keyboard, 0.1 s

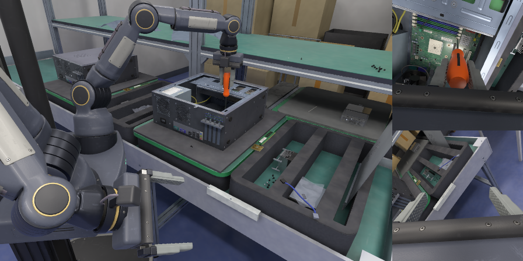R -23 365 343, 78 47 41, 15 50 -85, 110. L 132 342 1021, 3 100 3, 90 -1 -44, 32. Camera 672, 1 49 87, 100 -2 0

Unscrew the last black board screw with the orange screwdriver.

L> s1 x32
